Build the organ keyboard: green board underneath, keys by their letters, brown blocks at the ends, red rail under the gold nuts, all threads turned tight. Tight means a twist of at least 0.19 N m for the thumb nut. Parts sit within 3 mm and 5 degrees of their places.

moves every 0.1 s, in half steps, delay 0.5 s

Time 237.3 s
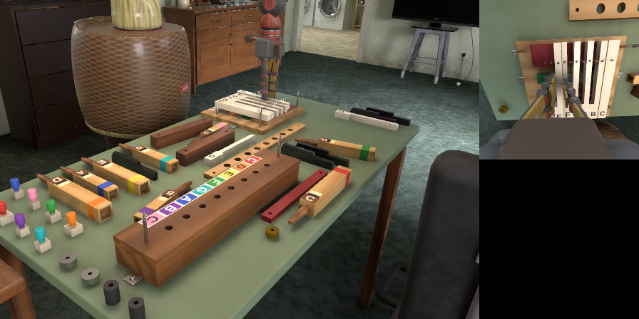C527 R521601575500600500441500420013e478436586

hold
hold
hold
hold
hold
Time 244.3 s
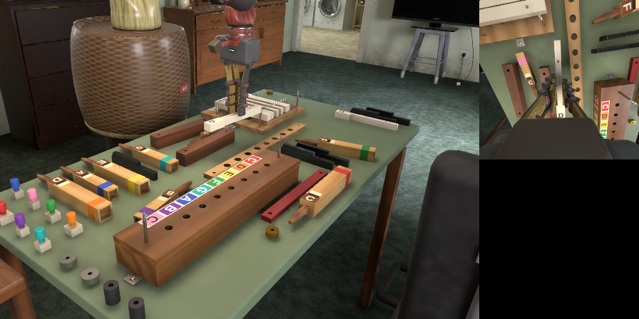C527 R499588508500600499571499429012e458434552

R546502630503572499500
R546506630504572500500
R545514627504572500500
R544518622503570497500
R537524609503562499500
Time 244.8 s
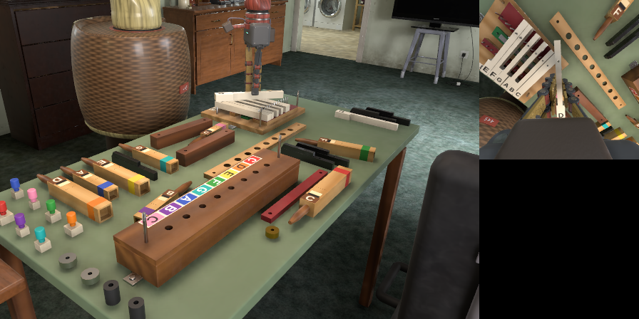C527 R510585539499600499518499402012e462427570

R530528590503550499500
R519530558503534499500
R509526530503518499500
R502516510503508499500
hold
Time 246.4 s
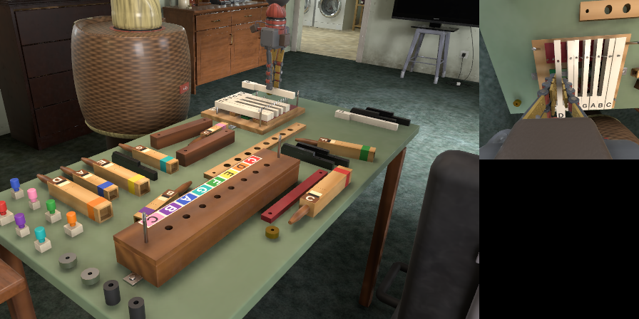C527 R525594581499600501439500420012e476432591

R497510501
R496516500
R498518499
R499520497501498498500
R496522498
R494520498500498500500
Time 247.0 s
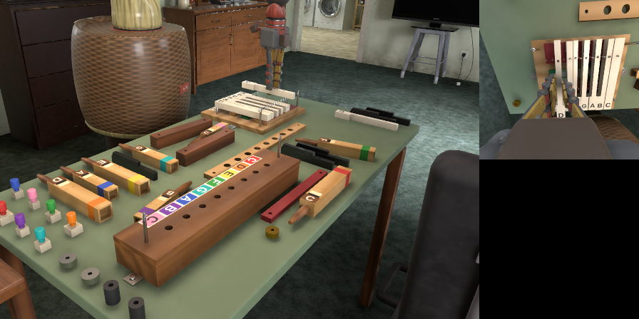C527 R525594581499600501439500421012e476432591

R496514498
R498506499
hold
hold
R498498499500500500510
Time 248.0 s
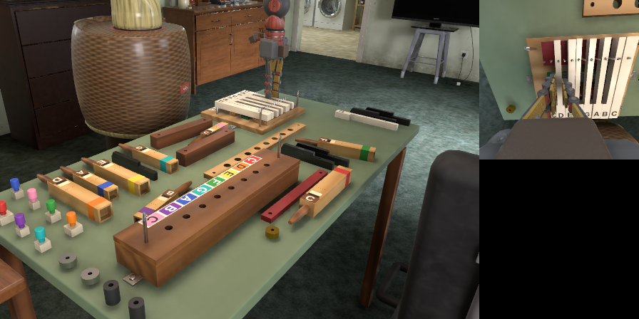C527 R524602581499600501440500420012e481438590

hold
R498482499
R501466498
R511440494
R529428488501500498528
R568440476
R606466464500500500500
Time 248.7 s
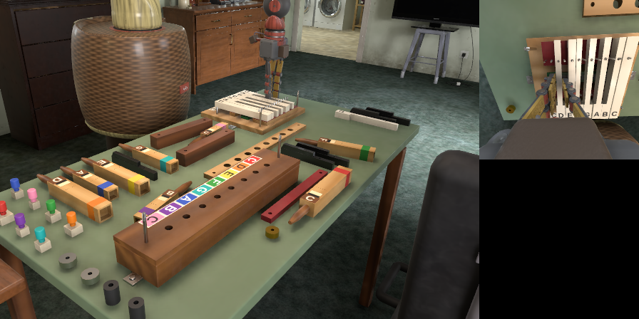C527 R524602581499600501440500420015e481438590

R628488458
R632494458
R628494458
R624494458
R625500459
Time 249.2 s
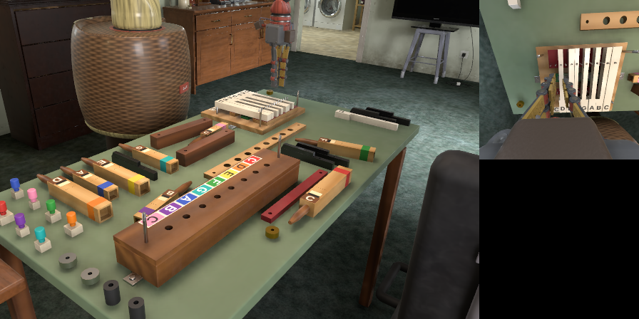C527 R534589578500600501440501420016e479433589

R625506459497500497500
R628512458
R625518459
R611526462
R593532469
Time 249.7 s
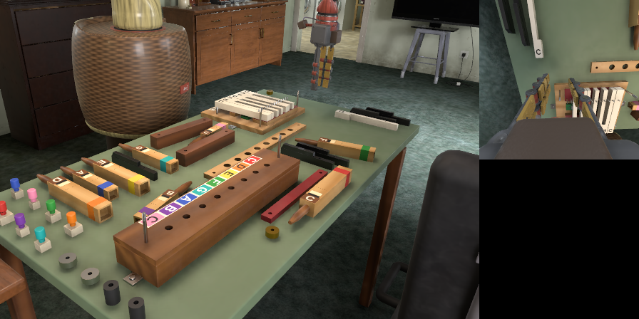C527 R564589569498600501440500420043e492444585

R560532480
R531526489
R506514496
hold
R496498498
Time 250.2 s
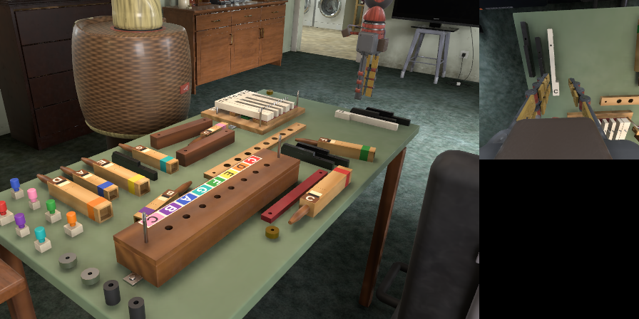C527 R598594559498600500441499420043e512473580

R498498499
hold
R497498501500500500476
R494500504
R491504505
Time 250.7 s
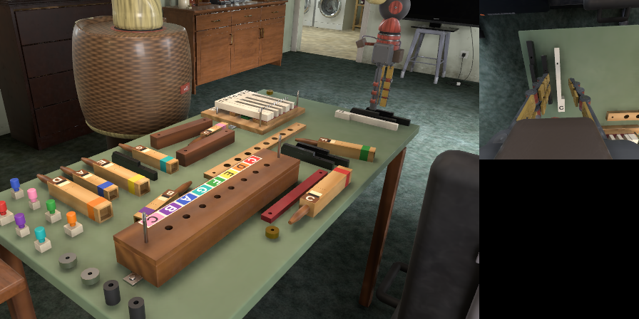C527 R605599557499600500441500420043e514479579

R491508507
R491510505
R494512504
R495512502
R496512500
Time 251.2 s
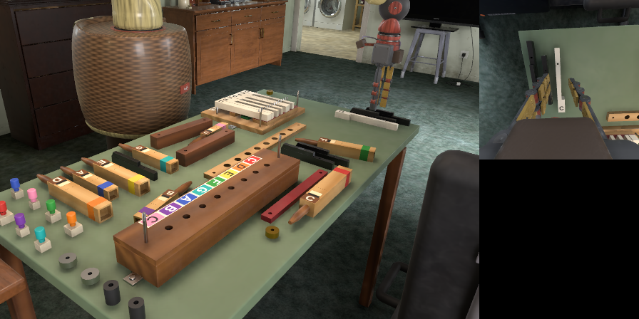C527 R605599557499600500441500420043e514479579

R498516499
R498524499
R496528500
R496524500
R496514500
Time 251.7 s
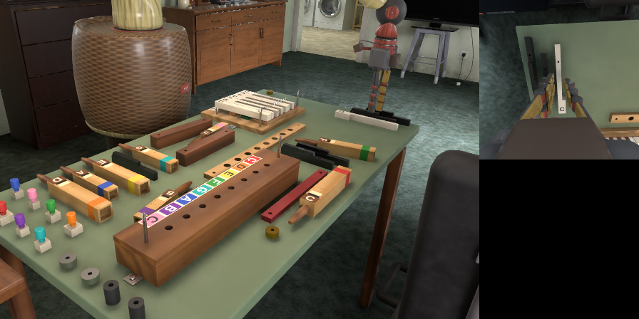C527 R604603558499600500441500420019e514480580

hold
hold
R498494499501500498488
hold
R496496498
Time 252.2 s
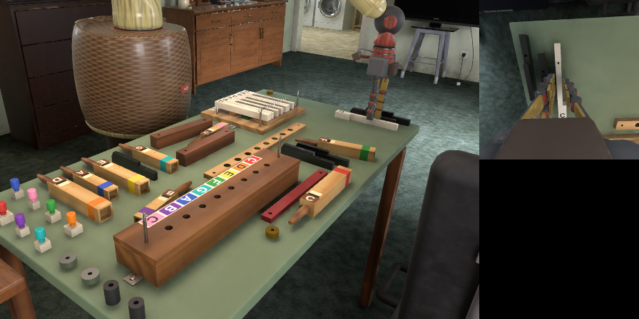C527 R604610558499600500441500420019e516485579

hold
hold
hold
hold
hold
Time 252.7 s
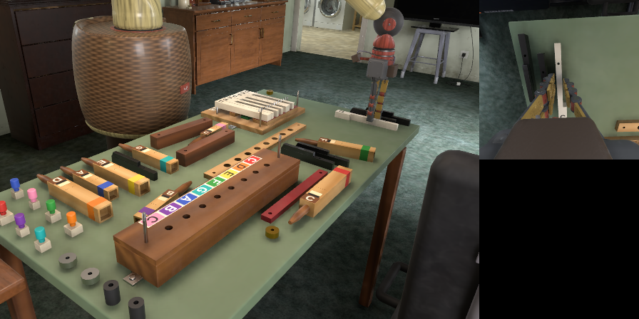C527 R604610558500600500441500420019e516485579

hold
hold
hold
hold
hold
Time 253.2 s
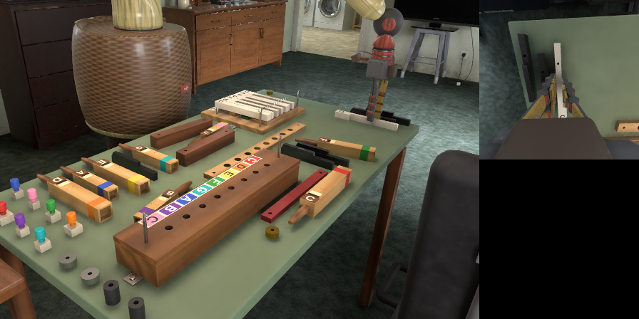C527 R604610558500600500441500420012e515485579

R496494500
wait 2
R498496499
hold
R498488499
R496474498
R494446500
R488416502
R469402511
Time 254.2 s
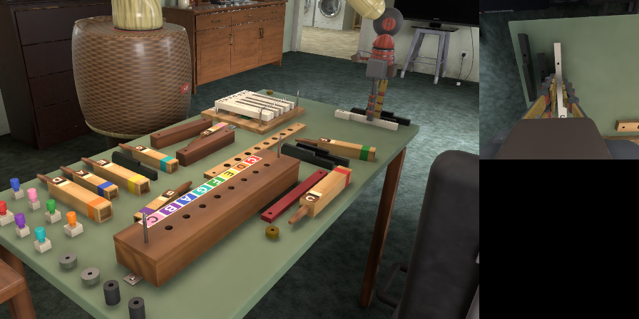C527 R604610558500600500441500420012e515485579

R435410525
R402434537
R382450544
R372466547
R369478549
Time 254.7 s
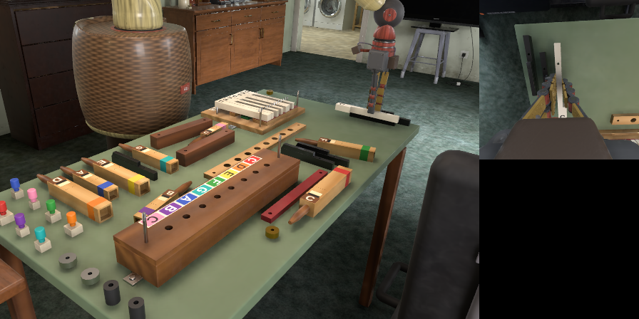C527 R603601558501600500441500420012e513477580

R369486549
R369494549501502503500
R367500549
R366508551
R374516547
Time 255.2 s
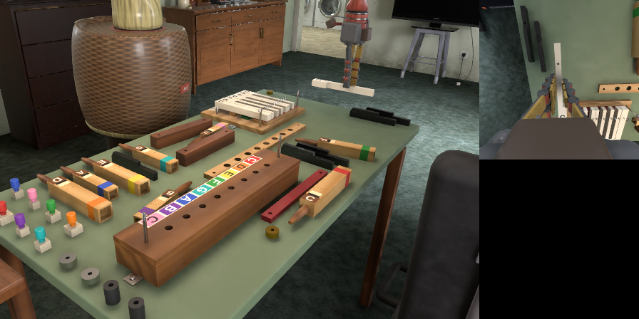C527 R577585568501600500441501420012e494445587

R387528542
R413536531
R451538519
R482530506
R498516499
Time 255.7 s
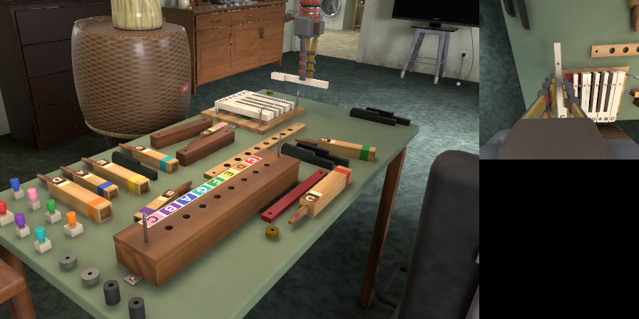C527 R544585580501600500440500420012e478432593

hold
hold
hold
R496502500
R498508499
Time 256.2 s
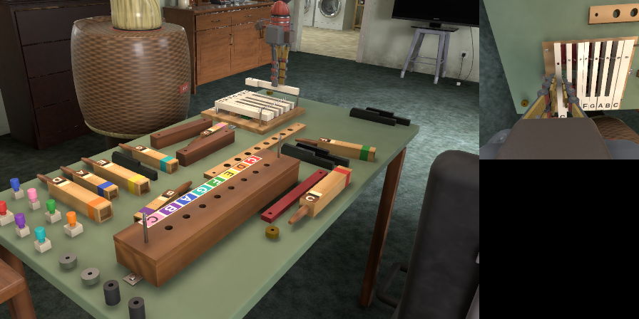C527 R529594586500600500440500420012e478433594

R498516499
R498518499
R496522498
R496522498500498500500
R496518498
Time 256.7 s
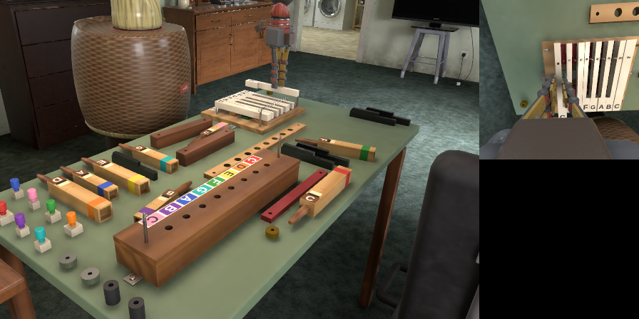C527 R529595586500600500440500420012e478434594

R498514499
R498506499
hold
hold
R498496499501500498510
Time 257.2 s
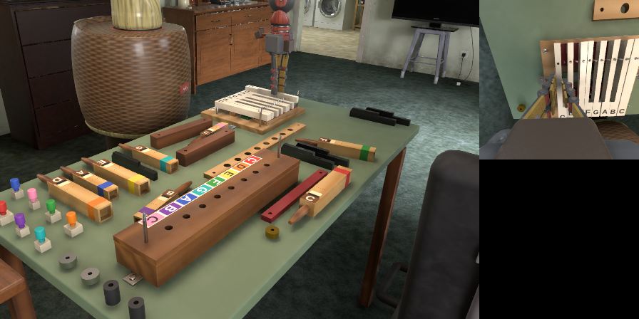C527 R529600586500600500440500420012e482438593

R498496499500500500503
hold
hold
R498498499
hold
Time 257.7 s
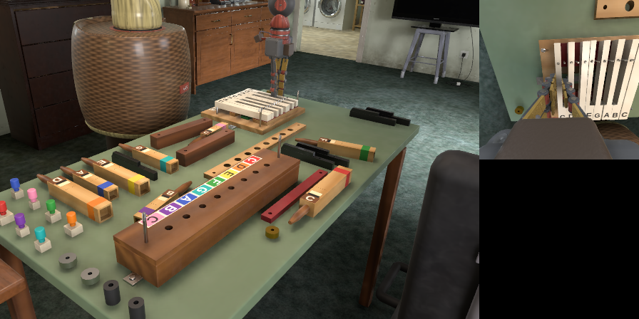C527 R529602586500600500440500420012e482439593

hold
hold
hold
hold
R498484499
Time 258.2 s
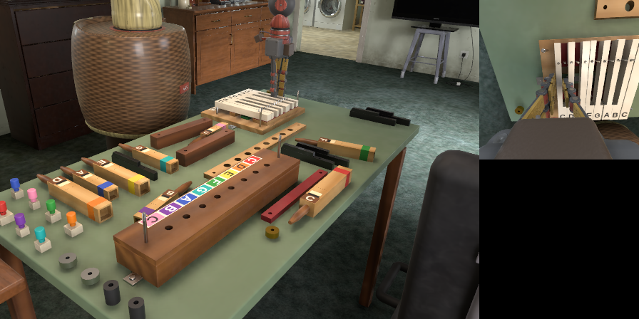C527 R529602586500600500440500420015e483439593

R498466499
R508440497
R521428491502500501526
R562440480
R600464472500498500500
R624486467
R628492464
R625494465
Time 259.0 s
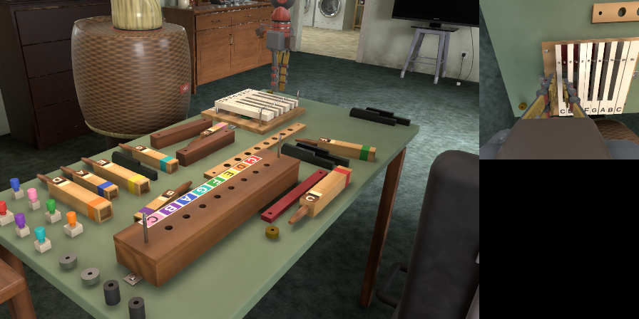C527 R531593585500600500441500420015e478433594

R623496465499498497500
R622500466
R623506465499498497500
R623512465
R620520466499498497500
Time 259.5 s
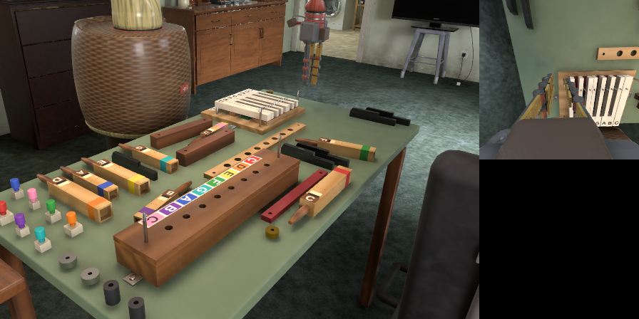C527 R557588579499600500441500419028e487439591

R607526471
R588532476
R554532484
R528526490
R506512496
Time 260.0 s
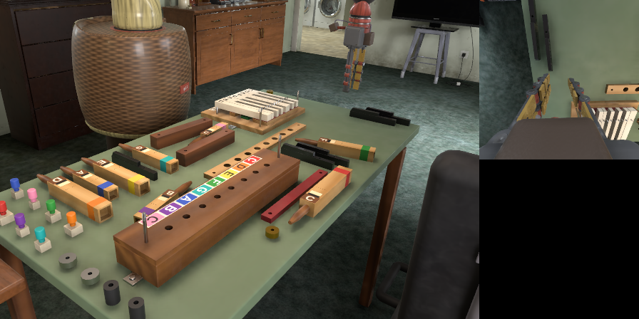C527 R592591570499600500443499418041e507462586

hold
R496496498501498498500
hold
R498498499
hold
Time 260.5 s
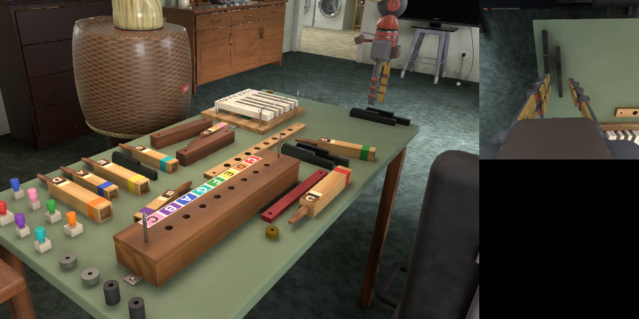C527 R606599567499600500443499418041e515478585

hold
R493498501500500500478
R488504502
R488508504
R490510504
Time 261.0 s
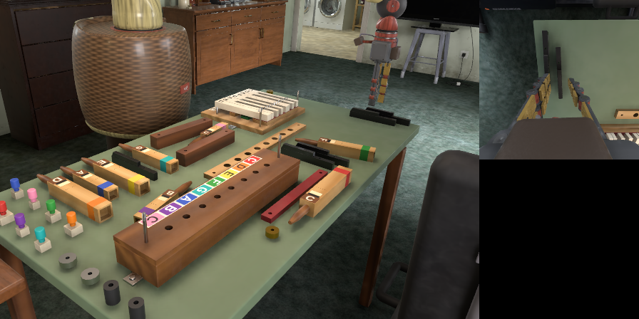C527 R606599567500600500444500417041e515478584

R492512503500498500500
R493516501
R494518500
R496520498
R496520498
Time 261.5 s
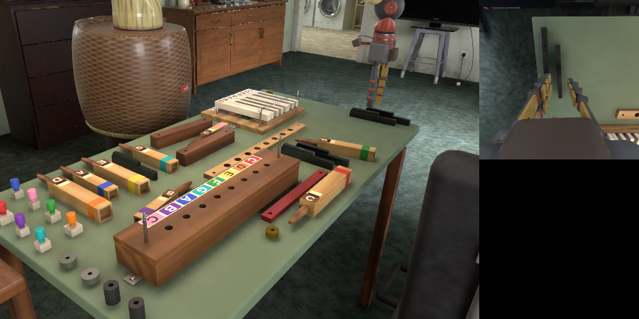C527 R605601567500600500444500417033e515478585

R496518498
hold
R498500499
hold
R497496501501500498487
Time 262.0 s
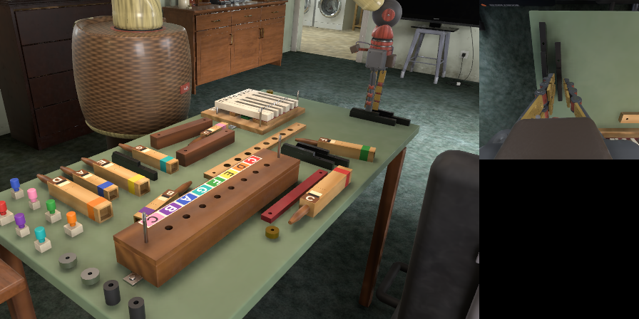C527 R604606568499600500445500417019e516481585

hold
R496496498
hold
hold
hold
hold
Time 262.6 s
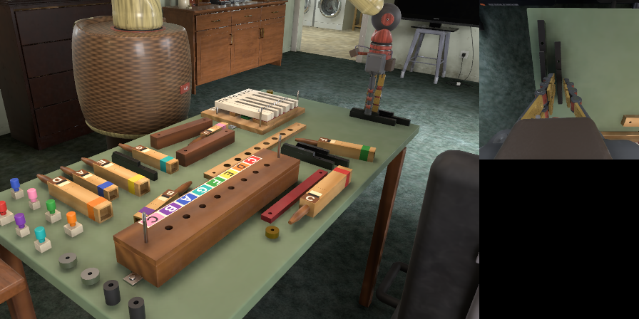C527 R604608568500600500445500417019e516482585

R496496500500500500496
hold
hold
R498496499
hold
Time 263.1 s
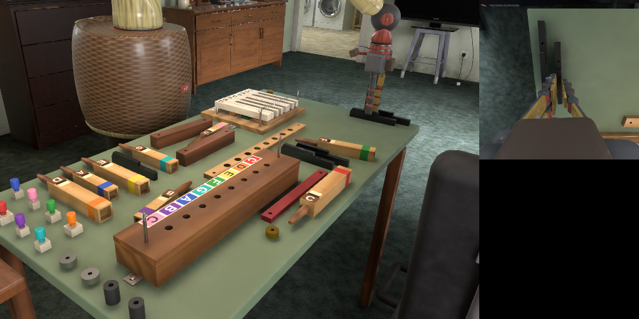C527 R604608568500600500445500417009e516482584

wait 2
R496482498
R496462500
R491428501
R480406502
R446406510
R408424518501502503500
R379446525
R369460528502502505500
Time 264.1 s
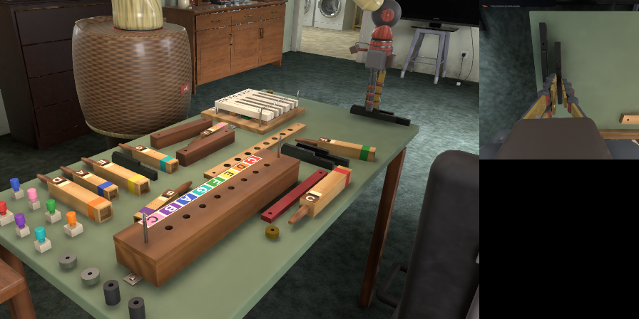C527 R604602568500600500445500417009e514477585

R363474527502502505500
R363482527502504505500
R361488527503504503500
R360494529503502503500
R360498529503502503500
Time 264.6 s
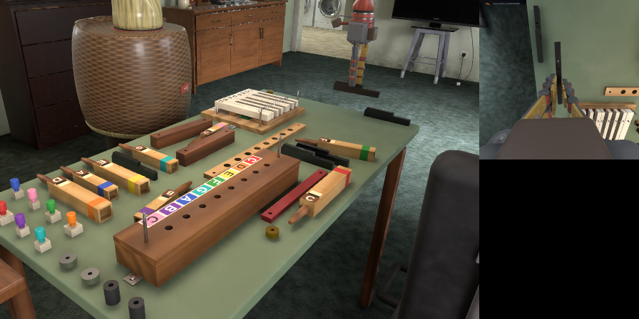C527 R582585572500600500444500417009e499450588

R362504529502502505500
R377518525502502505500
R400530521
R441536512
R476534505
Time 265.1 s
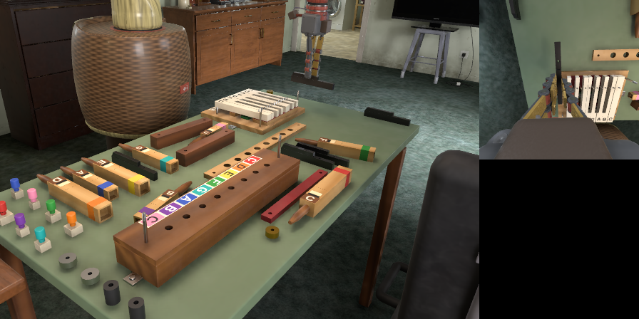C527 R547582579499600502442501419009e481433591

R496522500
hold
hold
hold
R496496498
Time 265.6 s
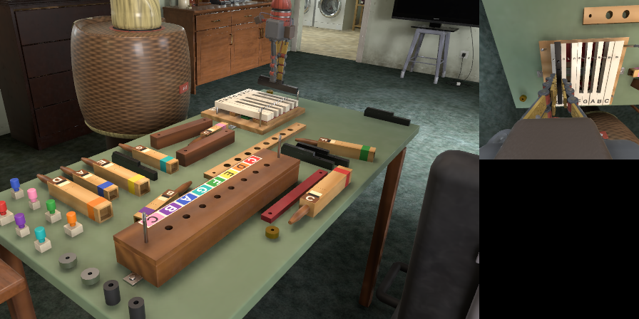C527 R527589583497600503441500419009e474430592

R499498497
hold
R499498497
hold
hold
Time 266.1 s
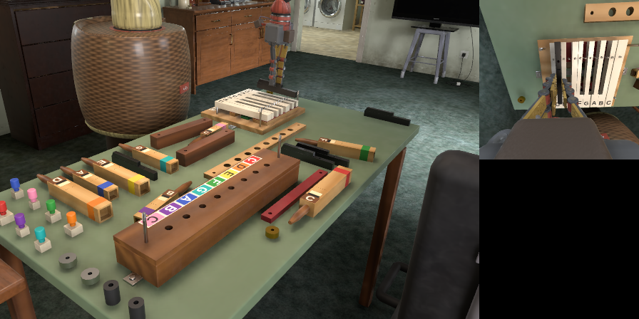C527 R527591583497600503441500419009e476431592

hold
R498502499
R498508499
R497514501
R497516501501500498500
R496516500
R496516498499500497500
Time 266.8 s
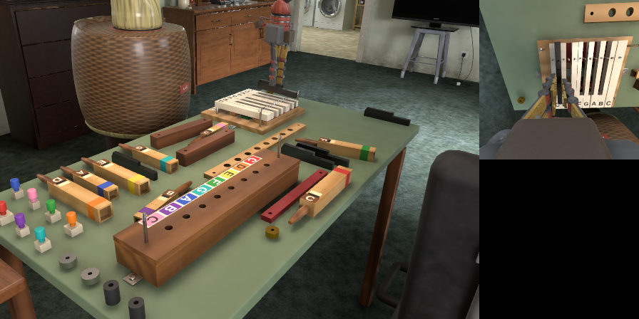C527 R527591583496600503441500419009e476432592

R496518500498502495500
R496518500496500494500
R496514500
R498510499499500497500
R498506499
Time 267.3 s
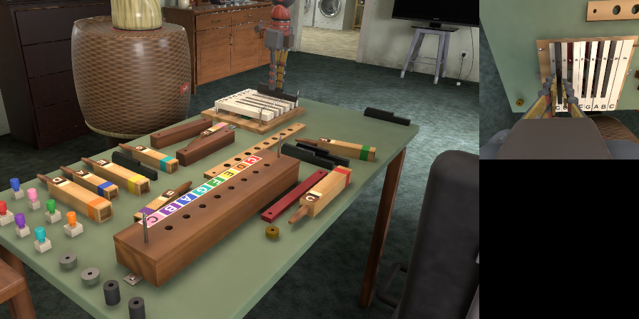C527 R527595583497600503441501419009e478434591

hold
hold
R498498499500500500510
R498498499500500500506
hold
